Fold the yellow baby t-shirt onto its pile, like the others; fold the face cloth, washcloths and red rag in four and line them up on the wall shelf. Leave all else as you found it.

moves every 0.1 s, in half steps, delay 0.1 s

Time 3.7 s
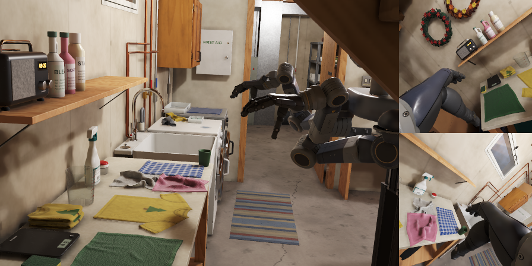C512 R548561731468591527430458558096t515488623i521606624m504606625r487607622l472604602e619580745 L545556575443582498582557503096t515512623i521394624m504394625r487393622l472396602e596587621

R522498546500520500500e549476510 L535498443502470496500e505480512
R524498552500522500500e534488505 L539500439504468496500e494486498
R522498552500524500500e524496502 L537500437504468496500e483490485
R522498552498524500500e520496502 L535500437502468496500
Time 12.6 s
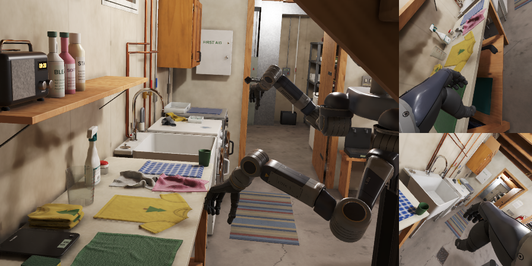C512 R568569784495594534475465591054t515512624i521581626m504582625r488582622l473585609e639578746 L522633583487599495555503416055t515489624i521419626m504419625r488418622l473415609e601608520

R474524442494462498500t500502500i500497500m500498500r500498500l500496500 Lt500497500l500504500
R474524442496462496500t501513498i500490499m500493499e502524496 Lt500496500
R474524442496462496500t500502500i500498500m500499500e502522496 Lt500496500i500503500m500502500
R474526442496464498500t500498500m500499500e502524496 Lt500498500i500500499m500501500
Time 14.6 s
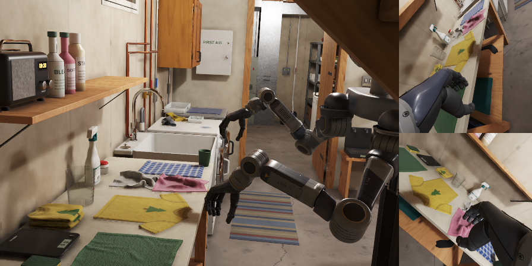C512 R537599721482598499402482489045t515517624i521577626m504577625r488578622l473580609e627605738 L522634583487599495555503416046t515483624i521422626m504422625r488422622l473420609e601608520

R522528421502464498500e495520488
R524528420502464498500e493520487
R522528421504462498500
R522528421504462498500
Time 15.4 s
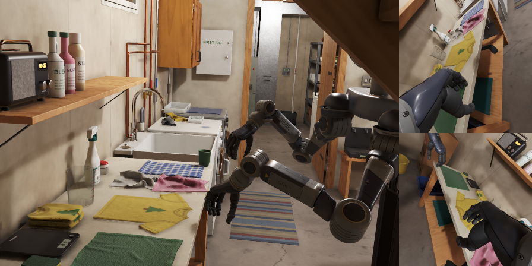C512 R545612686488599495423488437045t515517624i521577626m504577625r488578622l473580609e622614732 L522633583487599495555503416046t515483624i521422626m504422625r488422622l473420609e601608520

R524528422502462498500e473506488
R522528421502462498500
R522528420502462498500
R522528420502464498500
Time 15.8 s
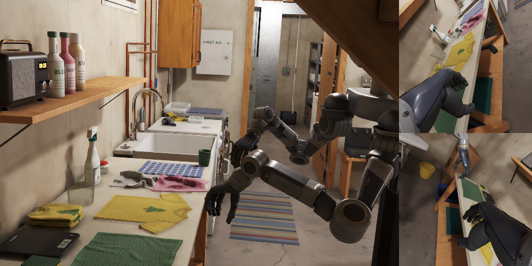C512 R549618669491599495444491418045t515517624i521577626m504577625r488578622l473580609e617615730 L522634583487599495555503416046t515483624i521422626m504422625r488422622l473420609e601608520

R522528421504464496500
R522528421504462496500
R522528421502462498500e452496476
R522530421502464498500e452496474
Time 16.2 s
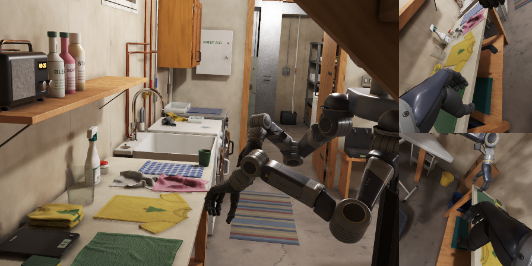C512 R554625652495600496469495405045t515517624i521577626m504577625r488578622l473580609e607616725 L522633583487599495555503416046t515483624i521422626m504422625r488422622l473420609e601608520

R522528421502464498500e446496468
R522528421502462498500e445496462
R522528421502462498500e443494455
R522528421504464498500e444492451
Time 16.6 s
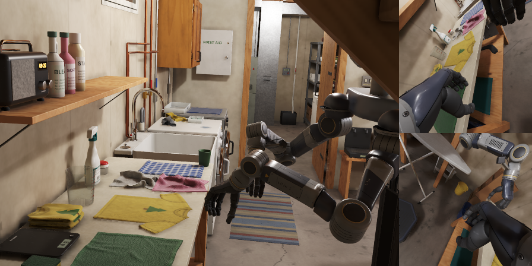C512 R557630637498600497493497400045t515517624i521577626m504577625r488578622l473580609e596615719 L522634583487599495555503416046t515483624i521422626m504422625r488422622l473420609e601608520

R522528423504464498500e446492448
R519522437502470500500e458494453
R516516455500480500500e473498466
R510508479500490500500
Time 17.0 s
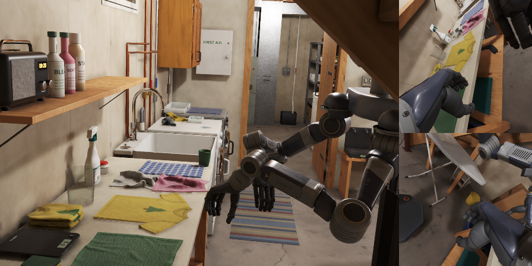C512 R562637619500600500523500403045t515517624i521577626m504577625r488578622l473580609e584613708 L522634582487599495555503416046t515483624i521422626m504422625r488422622l473420609e601608520

R504500494
hold
hold
hold
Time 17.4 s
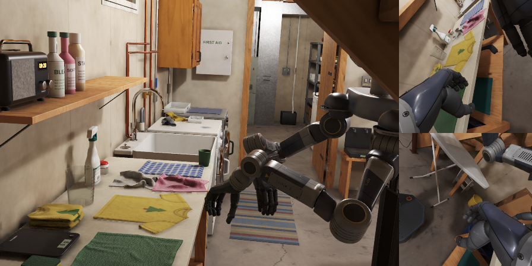C512 R563638616500600500527500404045t515517624i521577626m504577625r488578622l473580609e582613706 L522633582487599495555503416046t515483624i521422626m504422625r488422622l473420609e601608520

hold
R502500502
R500500504
hold
hold
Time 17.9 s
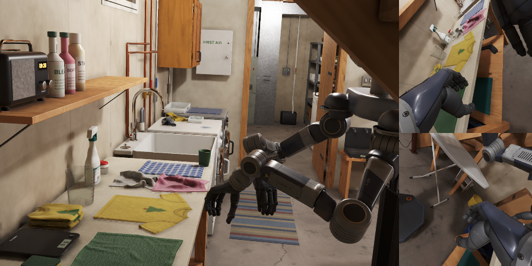C512 R563638616500600500527500404045t515517624i521577626m504577625r488578622l473580609e583613706 L522634582487599495555503416046t515483624i521422626m504422625r488422622l473420609e601608520

hold
B502500499
B507499494
B515498487
B523497481
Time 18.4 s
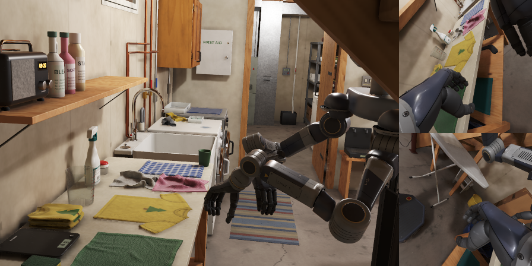C512 R562638616500600500527500404045t515517624i521577626m504577625r488578622l473580609e582613706 L521633583487599495554503416046t515483624i521422626m504422625r488422622l473420609e599608521

B530495475
B537494470
B543493465
B547493461
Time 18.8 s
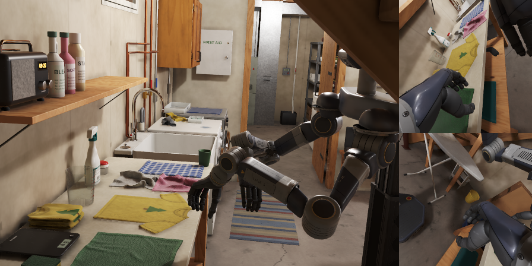C512 R549638624500600500520500402045t515517624i521577626m504577625r488578622l473580609e576613712 L506634594487599497548503412046t515483624i521422626m504422625r488422622l473420609e579608526

B550492458
B553491456
B555490454
B555490454
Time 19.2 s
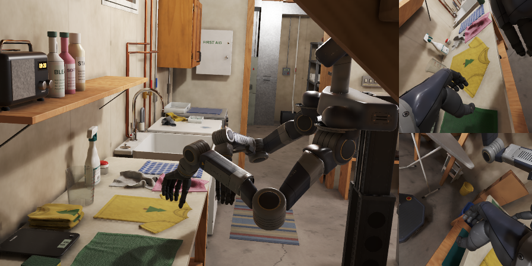C512 R531638638500600500509500400045t515517624i521577626m504577625r488578622l473580609e566613724 L485634612486599498538503408046t515483624i521422626m504422625r488422622l473420609e546608539

B554491455
B552491456
B549492459
B545493463
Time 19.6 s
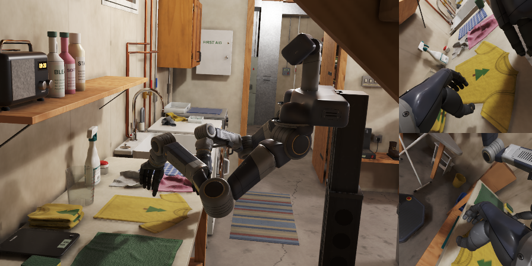C512 R507638660500600500493500400045t515517624i521577626m504577625r488578622l473580609e557613738 L458634642486599500523503403046t515483624i521422626m504422625r488422622l473420609e512608557

B540494467
B533495472
B527496477
B520497483
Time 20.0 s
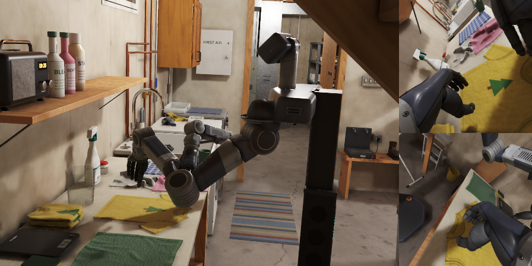C512 R494639677500600500483500401045t515517624i521577626m504577625r488578622l473580609e551613749 L443634664486599501513503401046t515483624i521422626m504422625r488422622l473420609e488608574

B512498490
hold
hold
L502498498
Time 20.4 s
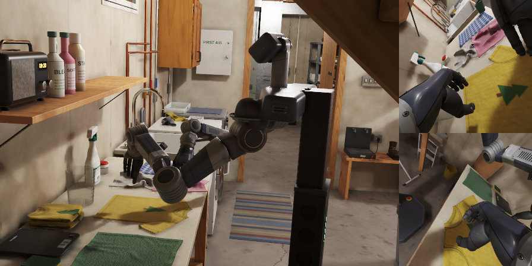C512 R490639683500600500480500402045t515517624i521577626m504577625r488578622l473580609e550613753 L439634672486599502510503401046t515483624i521422626m504422625r488422622l473420609e481608580

R500504500 L493506508
R496512504 L482516521
R496518506500498500500 L471524532498502500500
R496520506 L465528537500504500500
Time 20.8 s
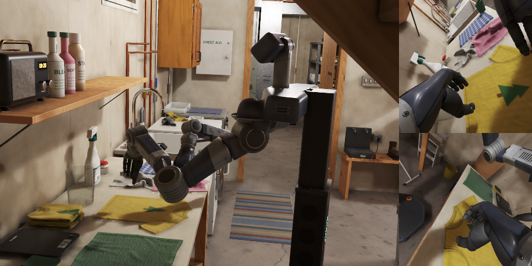C512 R491639683500600500480500402045t515517624i521577626m504577625r488578622l473580609e550613753 L439634673486599502510503401046t515483624i521422626m504422625r488422622l473420609e480608582

R498520504500498500500 L465528539500504500500
R498520504500496500500 L465528539500502500500
R498520504 L465528541500502500500
R498522504500498500500 L463530541500502500500
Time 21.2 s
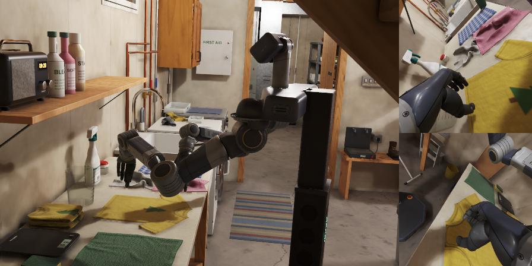C512 R489644684500600500482500402045t515517624i521577626m504577625r488578622l473580609e551615752 L430642682487599501507502400046t515483624i521422626m504422625r488422622l473420609e477606592

R498522506 L463530541500504500500
R496522506502498500500 L465530539
R496532504 L469538532
R498542500 L472544522
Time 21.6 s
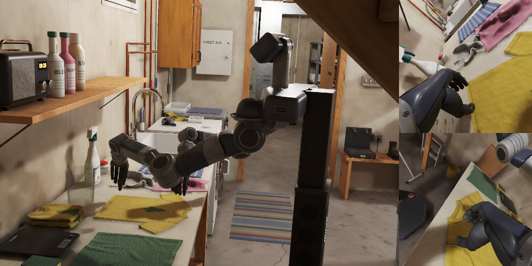C512 R488648685500600500483500401045t515517624i521577626m504577625r488578622l473580609e552617751 L422648690488599501505502400046t515483624i521422626m504422625r488422622l473420609e475604605

R500540500 L477540514
R500528500e504506496 L485528509
R500514498 L496514504
hold
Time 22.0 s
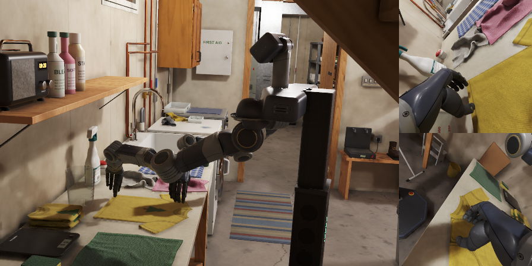C512 R487657686500600501484501401045t515517624i521577626m504577625r488578622l473580609e554619749 L416657695488599501505502400046t515483624i521422626m504422625r488422622l473420609e476603614

R502500498
hold
hold
hold
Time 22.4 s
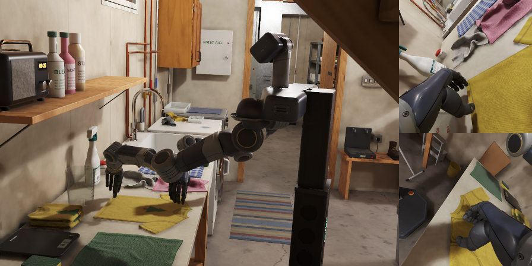C512 R487658686500600501484501401045t515517624i521577626m504577625r488578622l473580609e554619749 L416658696488599502505502400046t515483624i521422626m504422625r488422622l473420609e476603615

R502498500 L502498500
R500498500
L502498500
L502498500
hold
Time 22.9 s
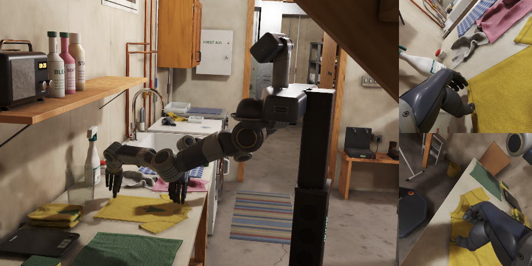C512 R487658686500600501484501401045t515517624i521577626m504577625r488578622l473580609e553619749 L416658696488599502505502400046t515483624i521422626m504422625r488422622l473420609e476603615

hold
R502502500 L502502498
R502510500 L502510498
R502516498 L504514498
R502516498 L504516498
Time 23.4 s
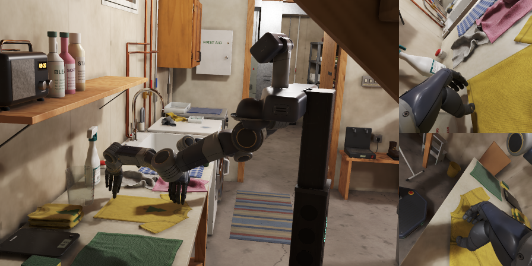C512 R487659686500600501484501401045t515517624i521577626m504577625r488578622l473580609e554620749 L416659696488599502505502400046t515483624i521422626m504422625r488422622l473420609e476603616

R502514498
R502510500
R502506500
R502504498 L502500498
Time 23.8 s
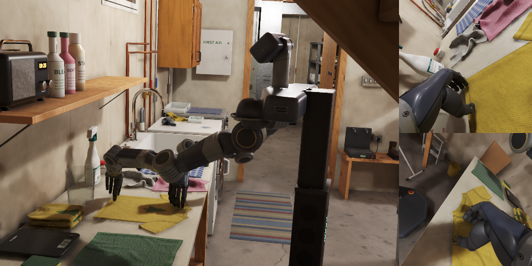C512 R487662686500600501484501401045t515517624i521577626m504577625r488578622l473580609e555621748 L416661696488599502505502400046t515483624i521422626m504422625r488422622l473420609e476603616

R502504498 L500502498
R502506500 L502502498
R502506500i500501500m500501500 L502500498
L502502498
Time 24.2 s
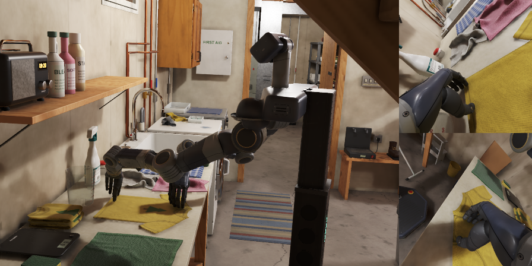C512 R487663686500600500484500401045t515516624i521577625m504577625r488578622l473580609e555621748 L416662696488599502505502400046t515483624i521422626m504422625r488422622l473420609e476603617

hold
L502502500
R502506500m500501501 L502502500
L502502498
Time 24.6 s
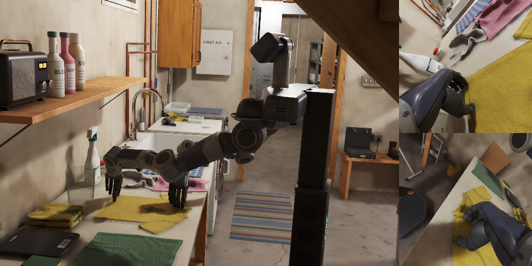C512 R487663686500600500484500401045t515516624i521577625m504577625r488578622l473580609e555621748 L416662696488599502505502400046t515483624i521422626m504422625r488422622l473420609e477603617

Ri500502500
L502502498
hold
L502502498
Rm500502501
hold
Rt500499501
Lt499500500i500501500
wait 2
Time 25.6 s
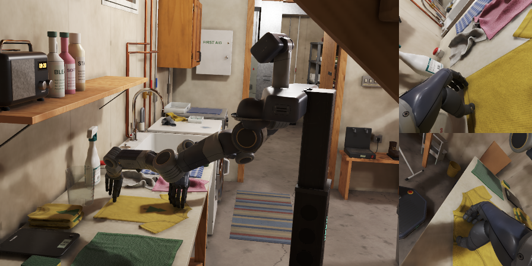C512 R487663686500600500484500401045t515517625i521577625m504577625r488578622l473580609e555621748 L416663696487599502505502400046t515484624i521423626m504422625r488422622l473420609e477604617

Li500500499
hold
Rt500501499i500498500m500499500r500497500l500497500 Lt500498500i500502500m500502500r500502500l500503500
Rt500505499i500499500r500494500l500494500 L500504498t500494499i500503500r500506500l500506500
Rt500510499i500496500m500498500 Lt501487498i500506500m500503499
R502504500t501513498i500494500m500497500 Lt501482497i500509499m500504499r500505500l500504500
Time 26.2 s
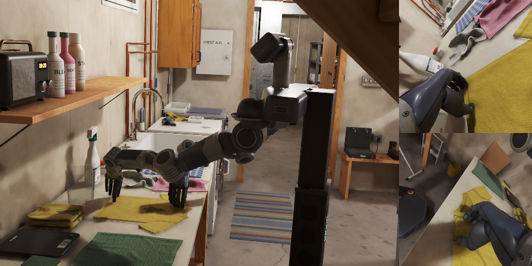C512 R487663686500600500484500401044t515518624i521577625m504577625r488575622l473577609e555621748 L415663696487599502505502400044t515483624i521424625m504424625r488424622l473423609e477603618

Rt501514497i500493499m500496499r500498500l500498500 Lt501485497i500509499m500505499r500503500l500503500
R502506500t501513497i500491499m500494499r500497500l500497500 Lt501490498i500508499m500505500r500504500l500504500
Rm500495499r500496500l500496500 Lt500496500m500504500r500505500l500505500
Ri500494499m500496500r500496500l500496500 Lt500500501m500503500l500505500
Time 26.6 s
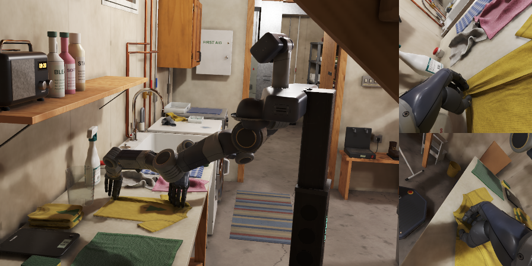C512 R487663685500600500484500401020t516535621i521569624m504571624r488570622l473573609e555621748 L415663696488599502505503400018t516465621i521434624m504430624r488431622l473429609e477603618

Rt500500501i500497500r500496500l500496500 L504504498t499503501m500502500r500504500l500504500
R502506502t499497502i500499501m500499501r500497500l500497500 Lt499504502i500500501r500503500l500504500
Rt499495502i500500501r500497500l500497500 L502504496t499505502i500499501r500503500
Rm500499501r500497500l500497500 L502506496
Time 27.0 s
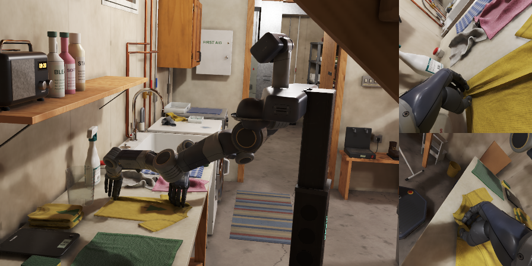C512 R487663685500600500484500401017t516535622i521566625m504568624r488566622l472568609e555622748 L415663696487599502505503400017t516466623i521436624m504432624r488436622l472434609e477603618

Rt500497501 Lt500504501m500501501r500502500l500501500
Rt500497501r500499500l500499500 Lt500504501r500499500l500499500
Rt500495502m500499501r500503500l500503500 Lt500505501m500501501r500496500l500496500
Rt500501500r500499500l500499500 Lt500506501i500498501m500501500
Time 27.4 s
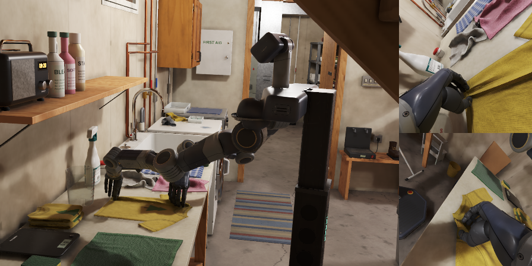C512 R487663685500600500484500401019t515532623i521566625m504567625r488563622l472566609e555622748 L415663696487599502505503400018t515468623i521435624m504433625r488437622l472435609e477603618

Rt500506499i500497500m500499500 Lt500503501i500500501m500503500r500499500l501500500
Rt501512496i500494499m500497499r500497500l500497500 Lt500498500m500502499r500504500l500504500
Rt501513496i500493499m500497499 Lt501489498i500504499m500503499r500505500
Rt501508498r500499500l500498500 Lt502484496i500507498m500504499r500504500l500504500
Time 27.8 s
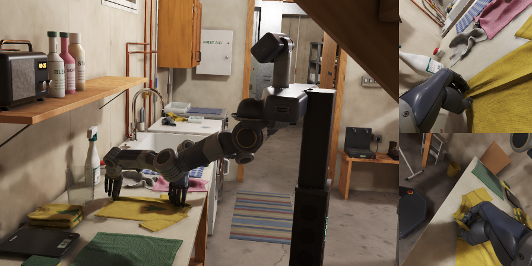C512 R487663685500600500484500401010t516539622i521563624m504565624r488562622l472564609e555621748 L415663696487599502505503400018t515469624i521436625m504435625r488436622l473435609e477603618

Rt500505499i500496499m500498500r500499500 Lt502484495i500508498m500504499
Rt501508497i500494498m500496499r500498500l500498500 Lt501486495i500508498m500505499r500502500l500503500
Rt501511495i500492497m500496499r500498500 Lt501488495i500508498m500505499r500503500
Rt503520490i499487496m500493498r500498500l500498500 Lt502481491i499513496m500507498l500502500
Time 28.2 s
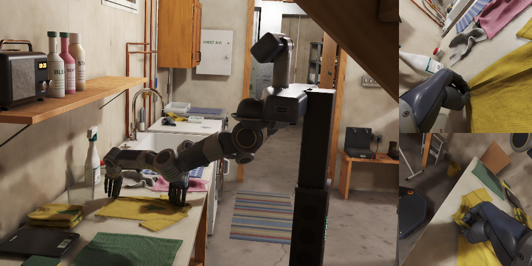C512 R487663685500600500484500401002t516544621i521560624m504562624r488561622l472562609e555622748 L415663696487599502505503400000t516455620i521440624m504440624r488440622l472438609e477603618

Rt503521489i499486495 Lt502480490i499514495m500507498r500503500l500502500
Rr500499500 Lt503479489i499515494l500502500
Rt503522489i500485495m501494498r500498500l500499500 Lt503479489i500516494m500507498r500503500l500503500
R500506500m501493498 Lt503478489i500517494
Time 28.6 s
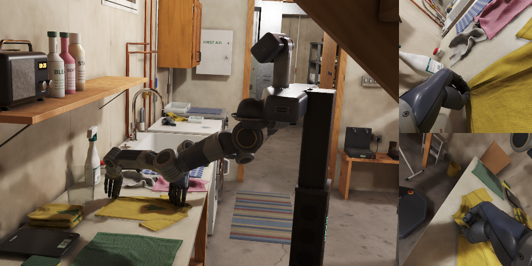C512 R487663685500600500484500401001t516545621i520561624m504560624r488559622l472561609e555622748 L415663696487599502505503400000t516454620i520440624m504443624r488443622l472441609e477603618

Ri500484495l500499500 Lt503478488r500502500l500502500
R502508500t503523488m500492497r500498500l501498500 Lt503478488i499518493m501506497r500502500l500502500
Ri499483494 Lt503478488i499519493m501507497r500502500l500502500
Rt503524487
Rl500499500 L502506496t503477488
Lr500501500l500501500
Li499519492
Lt503476487i499520492m500507497r500501500
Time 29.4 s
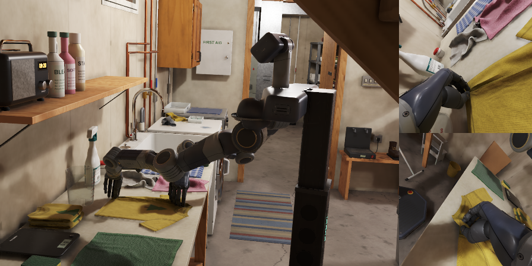C512 R487663685500600500484500401001t516544621i521560625m504559624r488557622l473558609e555622748 L415663696487599502505503400000t516453621i521440625m504445624r488447622l472445609e477603618

Rm500492497r500499500 Ll500501500
Rt503525487 Lr500501500
Lm501505498r500501500l500501500
Ri499483493r500499499
Ri499482493r500498499l500499500 Lr500501500
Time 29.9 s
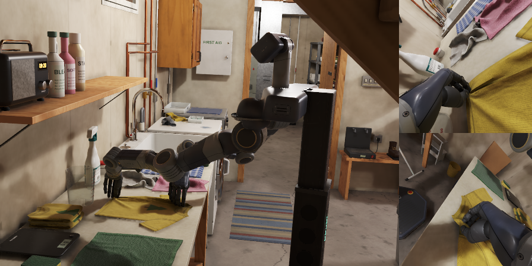C512 R487663685500600500484500401000t516544621i521560625m504559624r488557622l473558609e555622748 L415663696487599502505503400000t516448619i524445625m504448623r488448622l472446609e477603618

hold
hold
R502498502 L504496496
R502486502 L506484496498502498500
R504470500t504525487m501492497 L508468499
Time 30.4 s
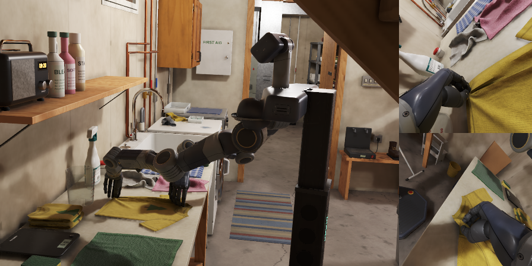C512 R487663686500600500484500401000t515544621i520560625m504559624r487556622l472557609e555621748 L415663696488599502505502400000t516447619i524445625m505448623r488449622l472446609e477603618

R508454501 L508452501502502500500i496516493
R512450501 L510448499508502501500l501501500
R510450503500498500500 L510448499514502501500
R508450503 L508452499516502501500
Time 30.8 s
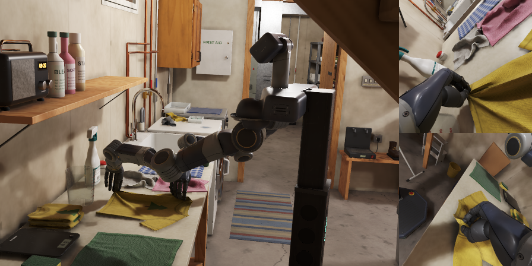C512 R488654686500600501484501401000t516545622i520561625m504559624r487556622l472557609e554619750 L416654696488599504504505400000t516447619i523445625m505448623r488449622l472447609e476603614

R506452502e489478513 L508452499516502501500
R508452503e489476515 L508452499516502501500
R508452505 L508452499516502501500
R510450503 L510452501516502501500
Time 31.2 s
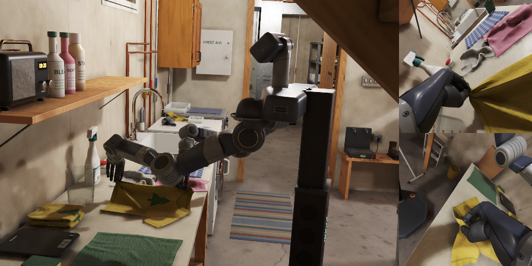C512 R490644687500600501485500401000t516545622i520561625m504559625r487556622l472557609e552615753 L418644697487598516502516401000t516447619i523445625m505448623r488449622l473447609e476605608

R508450503 L510450501516502499500e499500484
R508452503 L508452499516502499500e499498484
R508454503 L506452498516502501500
R508462503 L506462500514502501500
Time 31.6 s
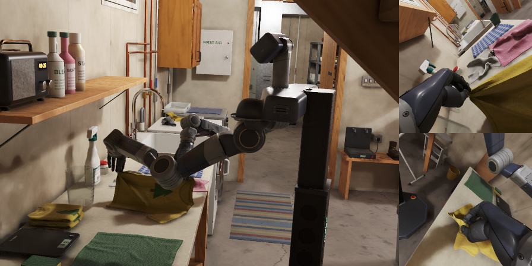C512 R491634688500600500485500401000t516545622i520561625m504559625r487556622l472557609e550610755 L419635697488596526501527404000t516447619i523445625m505448623r488449622l473447609e476605604

R506472500 L506472500510500501500
R504486500
R502496500 L504494498
hold
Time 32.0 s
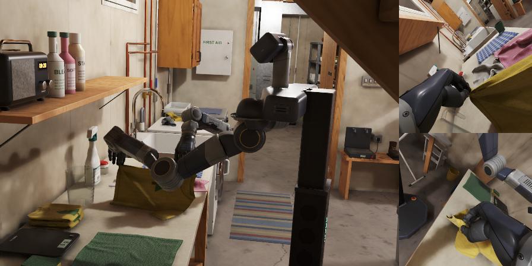C512 R492627688500600501485501401000t516545622i520561625m504559625r487556622l472557609e548608756 L420627698487593535500535406000t516447619i523445625m505448623r488449622l473447609e476606602

hold
hold
hold
hold
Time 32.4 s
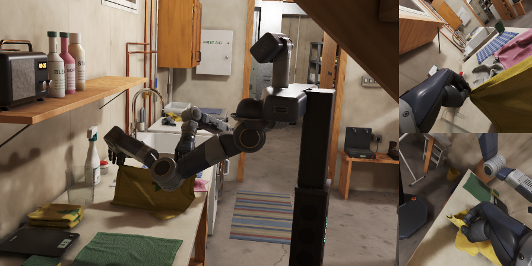C512 R492627689500600500485500401000t516545622i520561625m504559625r487556622l472557609e548608756 L420627698487593535500535406000t516447619i523445625m505448623r488449622l473447609e476606602

hold
hold
hold
hold
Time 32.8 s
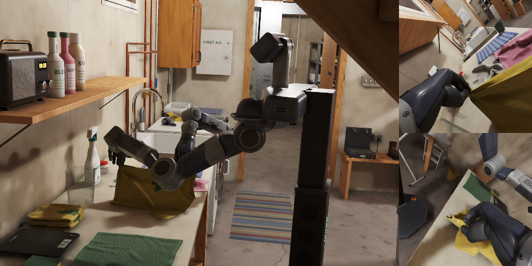C512 R492627689500600500485500401000t516545622i520561625m504559625r487556622l472557609e548608756 L420627698487593535500535406000t516447619i523445625m505448623r488449622l473447609e476606602

hold
hold
hold
R502488500 L502488500504502500500
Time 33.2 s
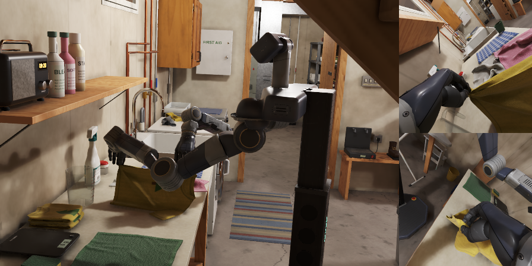C512 R492627689500600500485500401000t516545622i520561625m504559625r487556622l472557609e548608756 L420627698487593535500535406000t516447619i523445625m505448623r488449622l473447609e476606602

R504474500498500500500 L504474500510502501500
R506458502494500502500 L506460498514504501500
R508448505494502502500e495480510 L506450498516504501500
R508444505494502502500t504525486e493474511 L508444501518504501500
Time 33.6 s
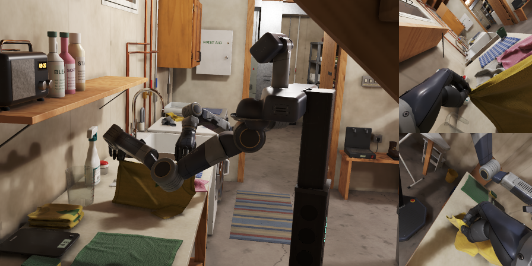C512 R492621689500600497484497401000t516545622i520561625m504559625r487556622l472557609e548606756 L421621698488590542498542409000t516447619i523445625m505448623r488449622l473447609e477607602

R508444503494500502500e491476509 L508446501520504502500
R508446503494500500500e491478507 L508446501520506500500
R508446503494500500500 L506446500520506500500
R508444505494500502500 L506446500520504502500
